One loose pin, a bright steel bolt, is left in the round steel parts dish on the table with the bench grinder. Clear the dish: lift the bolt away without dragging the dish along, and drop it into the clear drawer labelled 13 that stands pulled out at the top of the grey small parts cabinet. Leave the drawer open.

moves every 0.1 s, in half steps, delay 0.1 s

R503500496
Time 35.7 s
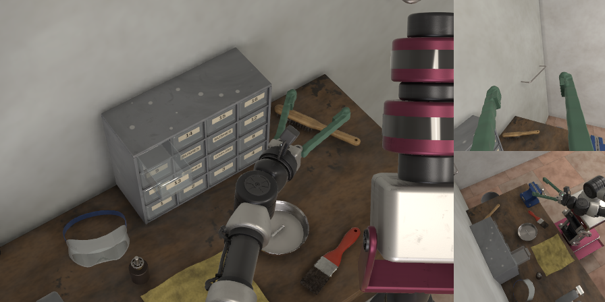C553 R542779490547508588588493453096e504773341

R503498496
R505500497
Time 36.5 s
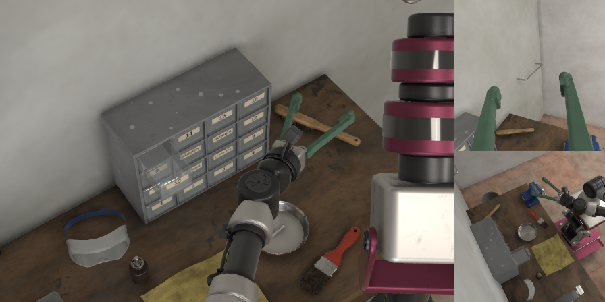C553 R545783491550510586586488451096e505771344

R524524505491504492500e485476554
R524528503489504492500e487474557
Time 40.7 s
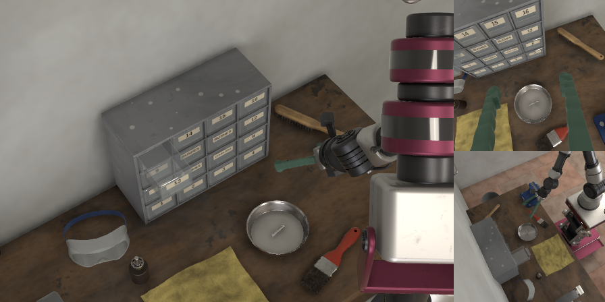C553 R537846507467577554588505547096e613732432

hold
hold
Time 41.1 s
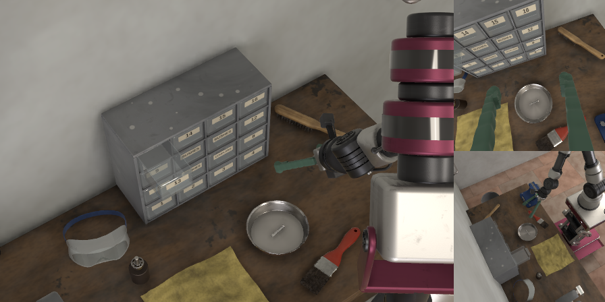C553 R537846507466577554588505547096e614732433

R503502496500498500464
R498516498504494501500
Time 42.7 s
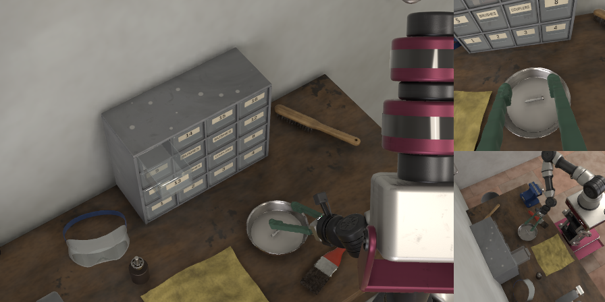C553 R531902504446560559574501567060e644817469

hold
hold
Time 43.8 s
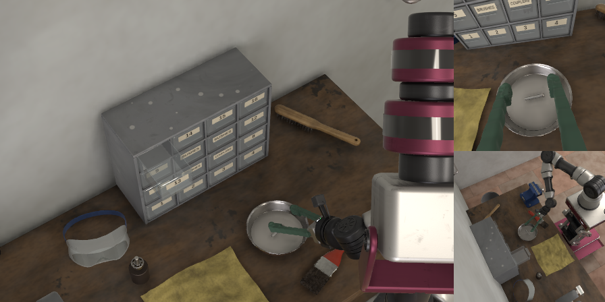C553 R531905504447562558574501567054e643818470

R491562506497502495500
R495556505497502495500
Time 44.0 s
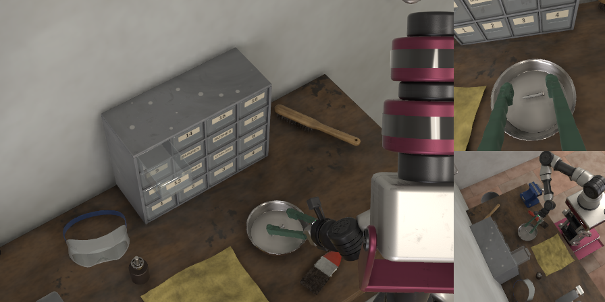C553 R529911505449563558575500566054e640822472

R497546504497502495500
R498530500
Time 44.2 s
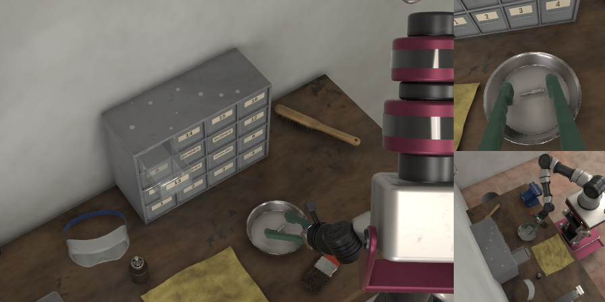C553 R528917506450565557575500566054e637827473

R500518498
R502510498
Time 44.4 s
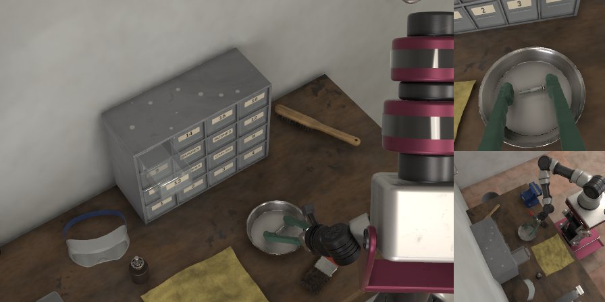C553 R528920506451566557575500566054e636829474

R502506498
hold
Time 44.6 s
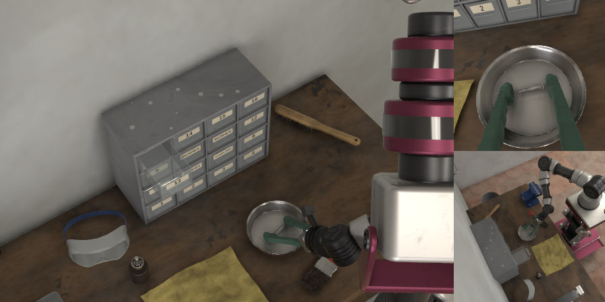C553 R528921506451566557575500566054e636830474

R503500496
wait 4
R500504498500498500500
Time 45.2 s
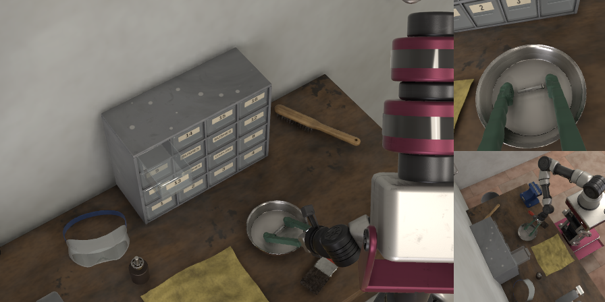C553 R528921506451566557575500566054e636831474

R500508500500496500500
R500508500500496500500
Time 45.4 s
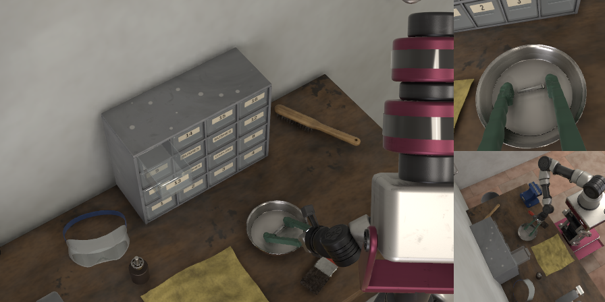C553 R528921506450565557575500566054e636831474

hold
hold
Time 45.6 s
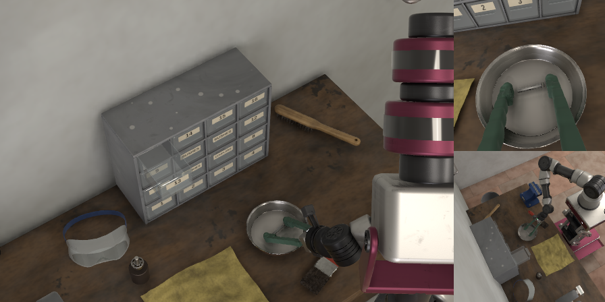C553 R528921506449565556574500567054e636831474

R500500500
R500492500500498500496
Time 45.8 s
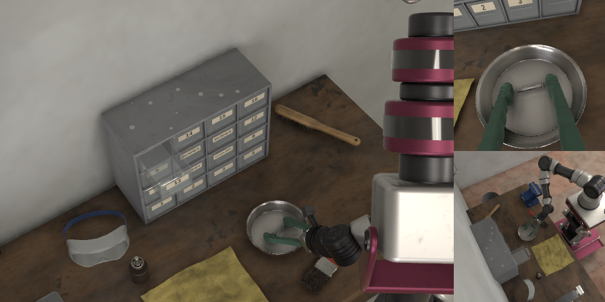C553 R528921506449565556574500567054e636831474

R500492500500496500500
R502496500500494500500
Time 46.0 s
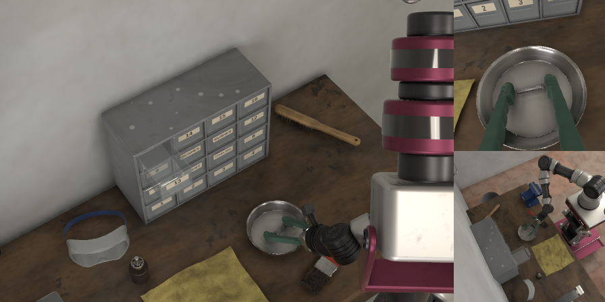C553 R528920507449565556574500567050e636830474

R500504500
R500510498
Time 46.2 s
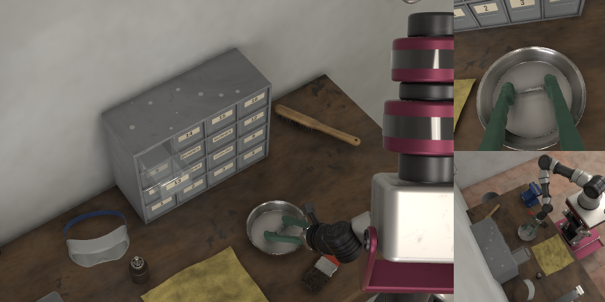C553 R528920507448565555572500569050e637828474

R501510496
hold
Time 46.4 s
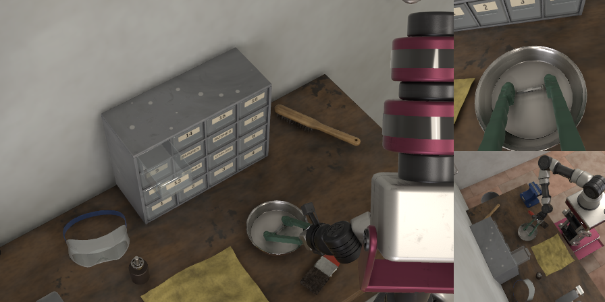C553 R528921507448565555572500569050e637829474

R503506496500498500490
R503506496500498498490
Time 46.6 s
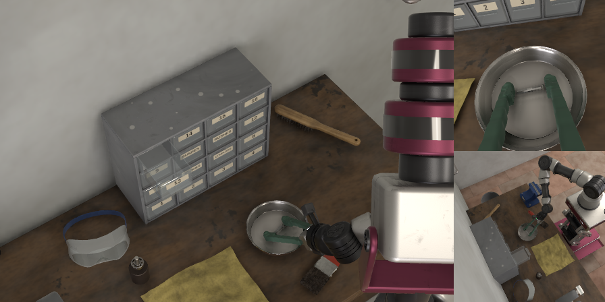C553 R528921507448565555572500569050e637830473

R503506496498500498495
hold
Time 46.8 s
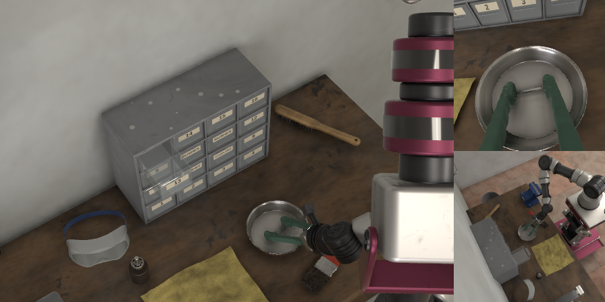C553 R527921507447565555572500570044e637829473

R502504498
R502496498
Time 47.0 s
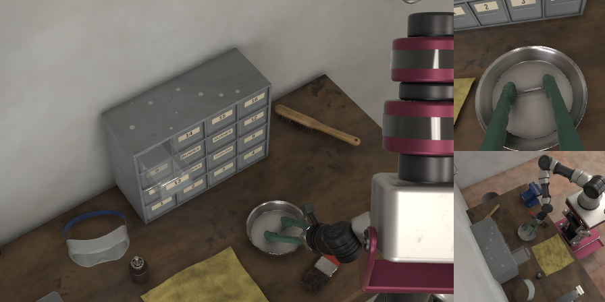C553 R527921507448565554572500570044e637829474

R502486498
R503470496
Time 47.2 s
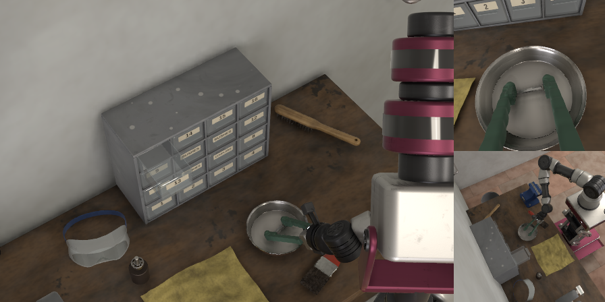C553 R528920507448566554572500569044e636828474

R503460496
R502460498
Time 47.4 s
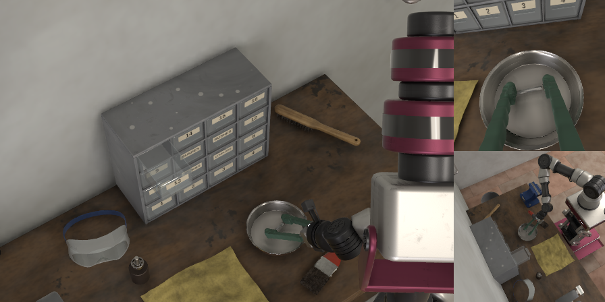C553 R528917507448566554572500569044e637826474

R502468498
R500482498
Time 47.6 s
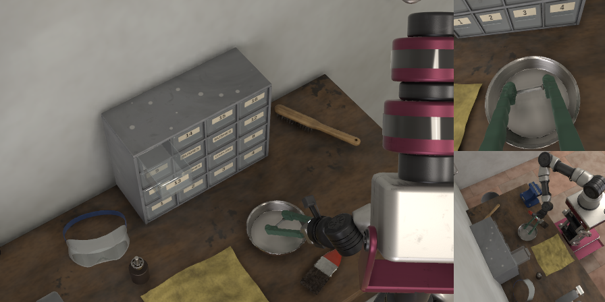C553 R528913507448566554572500569044e637821474

hold
hold
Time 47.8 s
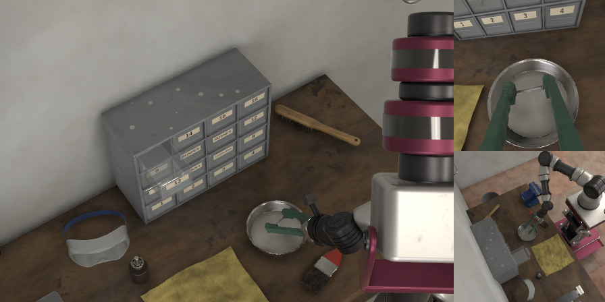C553 R528911507448566554572500569044e637819474

hold
hold
R496484497502494500500
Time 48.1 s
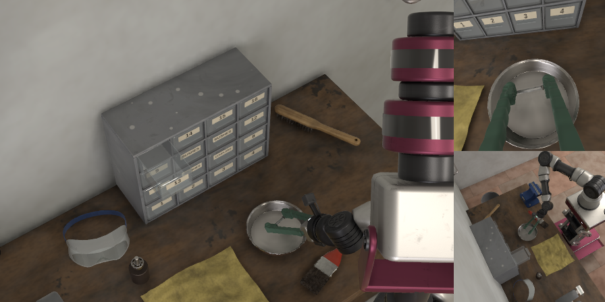C553 R528911507448566554572500569044e637819474

R489468496502488502500
R480446496502480502500
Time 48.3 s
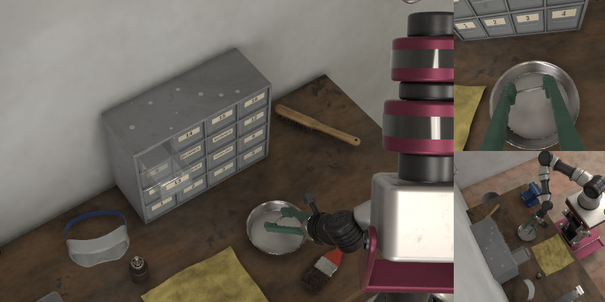C553 R527909507446565553570499572044e637818474

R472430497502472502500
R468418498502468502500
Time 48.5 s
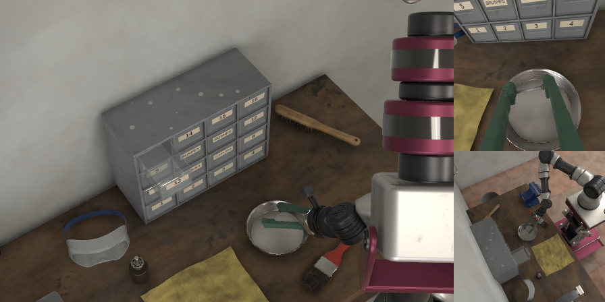C553 R524903507441564549564499577044e637812474

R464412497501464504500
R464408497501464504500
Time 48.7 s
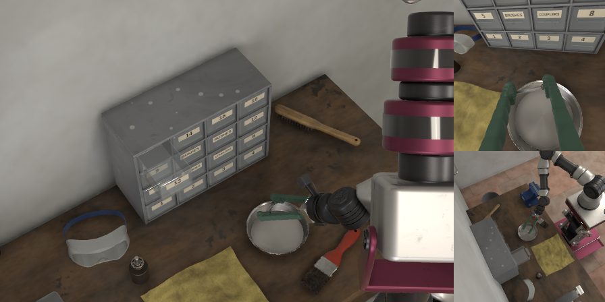C553 R520894507435564541553499585044e636801473

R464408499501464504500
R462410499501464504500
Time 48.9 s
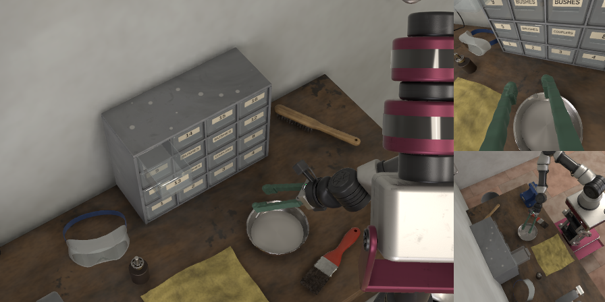C553 R516883507429563532541499591041e634790471

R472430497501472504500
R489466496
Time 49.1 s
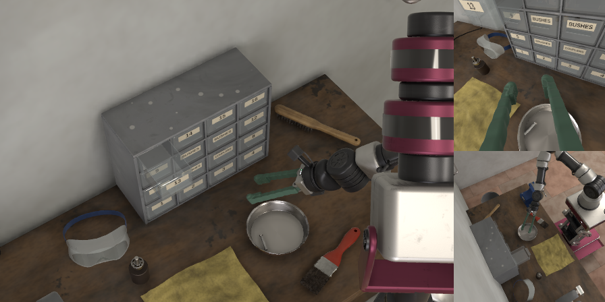C553 R512874507425562523529499596041e631781469

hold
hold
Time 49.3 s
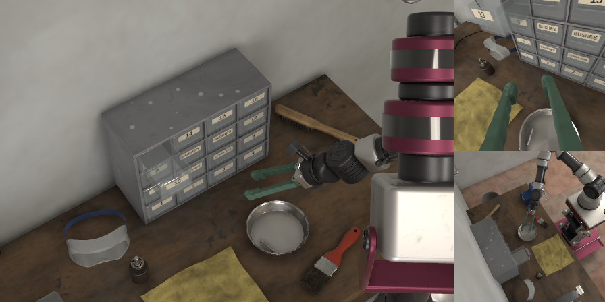C553 R511872506424562521526499596041e631778468

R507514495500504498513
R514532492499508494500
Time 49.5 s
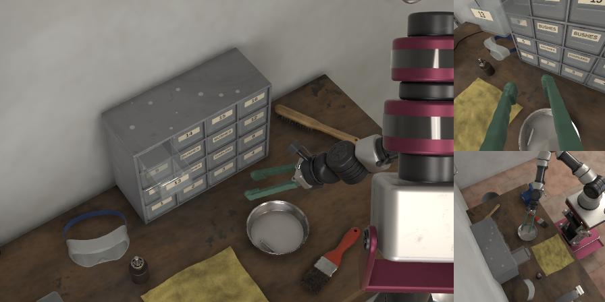C553 R511872506424562521527499596041e631778468

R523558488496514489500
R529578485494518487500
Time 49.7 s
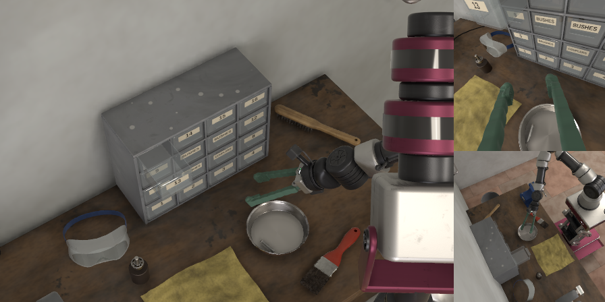C553 R512877506427564524530499595054e630779469

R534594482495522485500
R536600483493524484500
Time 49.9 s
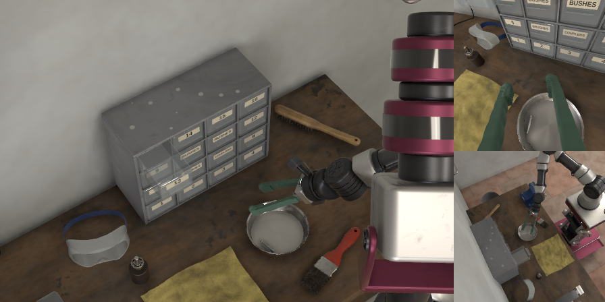C553 R516887504432568528537500593054e629782472

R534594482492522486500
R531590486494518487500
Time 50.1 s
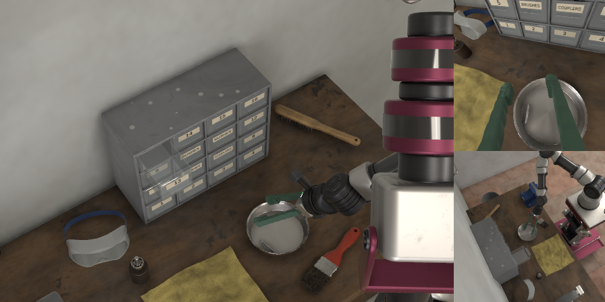C553 R519898503438572531545500589054e627788475

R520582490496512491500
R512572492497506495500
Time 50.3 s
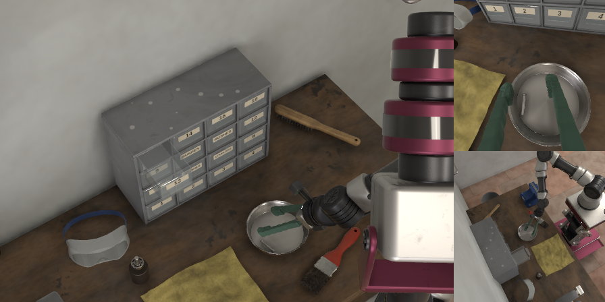C553 R522907501443575533551500586054e626795478

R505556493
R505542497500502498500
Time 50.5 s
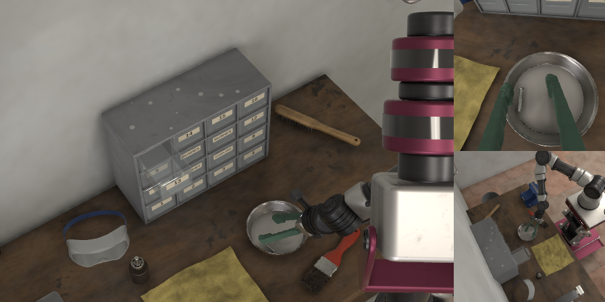C553 R523915501444576534552500585054e625802479

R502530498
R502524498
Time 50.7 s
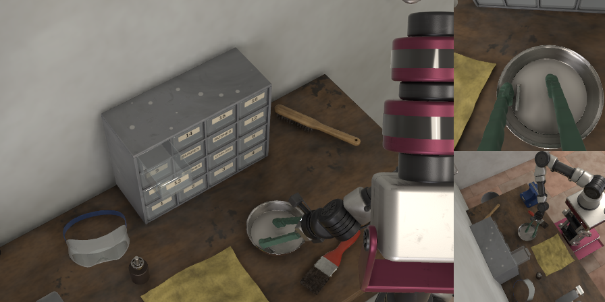C553 R523919501445576534553500585054e625807480

R502512498
hold
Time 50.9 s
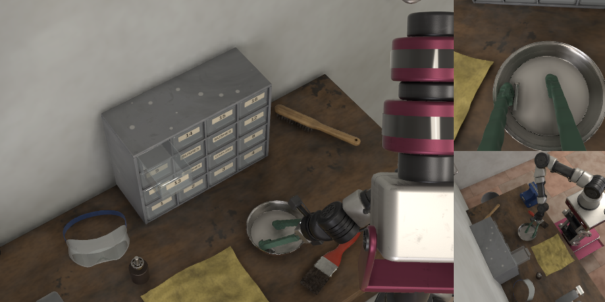C553 R523921501445576534553500585054e625810481

hold
R506500503
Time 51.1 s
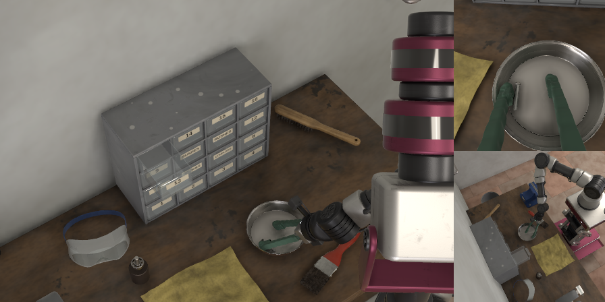C553 R523921501445576534553500585054e625810481

R512498512
R517498518
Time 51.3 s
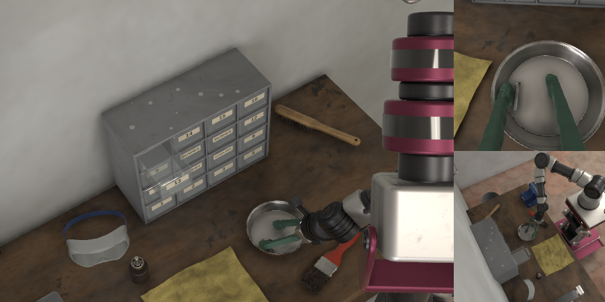C553 R523921502445576534553500585054e625810481

R517498518
R515498517
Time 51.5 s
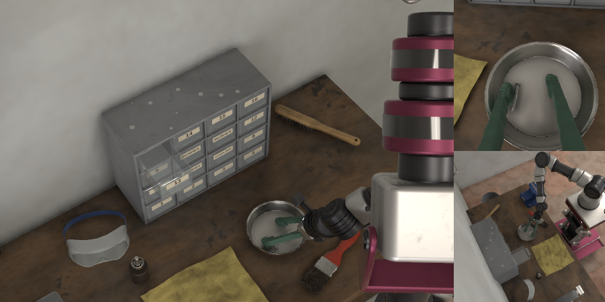C553 R525921504445576534553500585054e626809480

R513498517
R515500519
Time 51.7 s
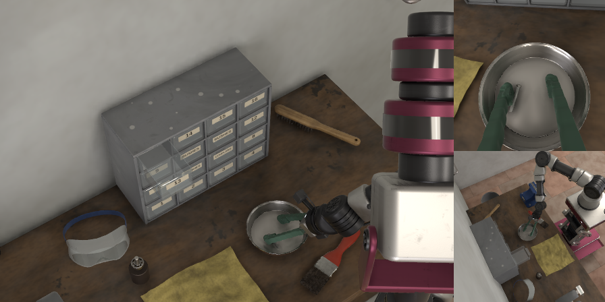C553 R526921506445576534553500585054e627809479

R513500515
R509498508
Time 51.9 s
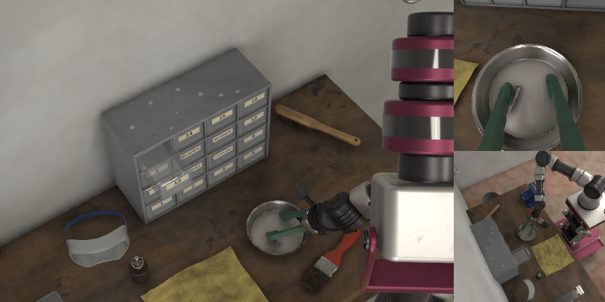C553 R528921509445576534553500585054e628808479

hold
hold
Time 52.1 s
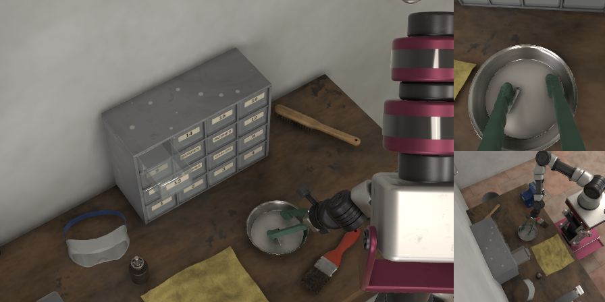C553 R528921509445576534553500585054e628808479

hold
hold
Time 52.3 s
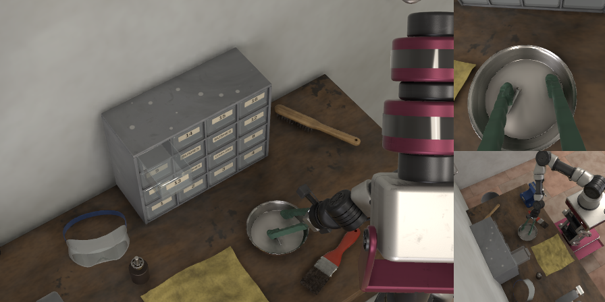C553 R528921509445576534553500585054e628807479

hold
R501502496
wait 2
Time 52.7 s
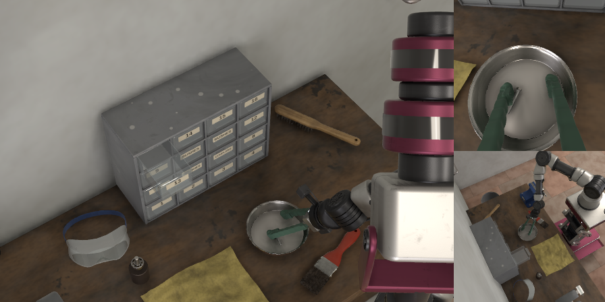C553 R528921509445576534553500585054e628808479

hold
R501492496500494500500
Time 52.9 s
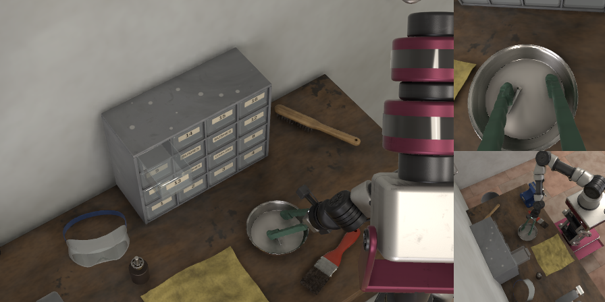C553 R528921509445576534553500585054e628808479

R500486492500488502500
R498484489502480502500
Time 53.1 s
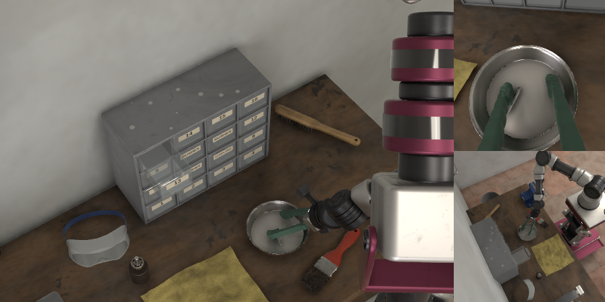C553 R528920509444576533550500586054e628807479

R498484487503472505500
R498486487501468506500
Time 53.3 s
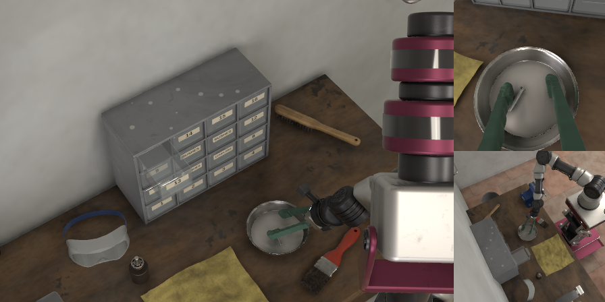C553 R528919508441575528543500590054e629805478

R501490486501466506500
R501494486501466506500
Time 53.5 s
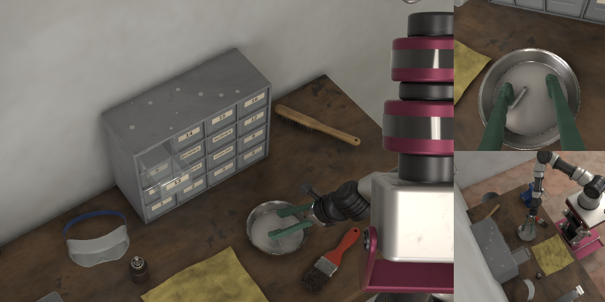C553 R527917507436574521531500595054e631804477

R499496485501464506500
R499498485501464506500
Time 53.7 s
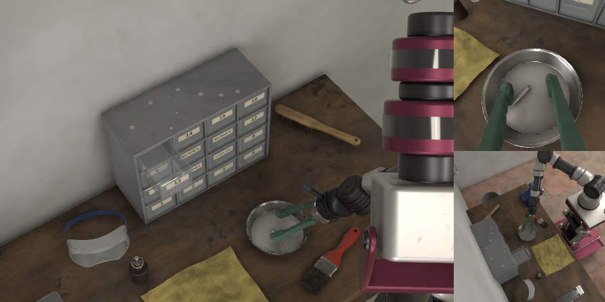C553 R527917506432573513518500598054e632805476

R500498488501466506500
R502500488501466506500
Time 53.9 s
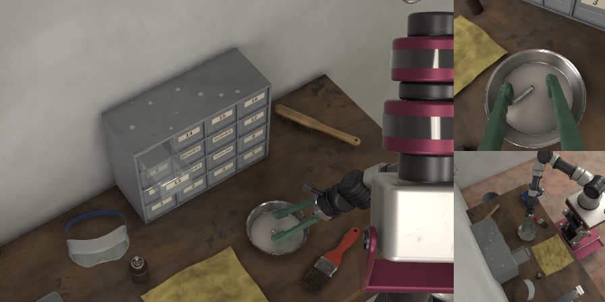C553 R527917504430571504505500600054e632806476

R503500486501464506500e472532519
R501500486499464506500e470538521
